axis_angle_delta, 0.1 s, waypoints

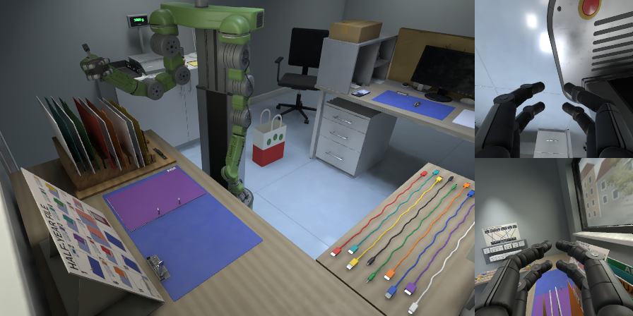R 559 -81 1260, 49 85 19, 87 -46 -17, 5, tips 18 -11 147, 18 11 147, -18 11 146, -18 -11 147. L 42 225 405, -33 11 -94, -26 -97 -2, 29, tips 18 23 146, 18 -22 147, -18 -22 147, -18 22 147. Base. Camera 1228 860 1576, -73 -41 -55, -49 87 1

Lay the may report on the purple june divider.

right position: -1.7 -4.7 -1.9; rotation: -0.97 -0.02 0.23 3.4; gripper: 0.5; thumb: 0.0 0.0 0.0; index: 0.0 0.0 0.0; middle: 0.0 0.1 0.0; ring: 0.0 0.0 0.0
left position: -0.1 0.0 0.0; rotation: 0.46 0.30 -0.84 0.6; gripper: 2.9; thumb: 0.0 0.0 0.1; index: 0.0 -0.1 0.0; middle: 0.0 -0.1 0.0; ring: 0.0 0.1 0.0
base: 0.0 -0.1 0.0
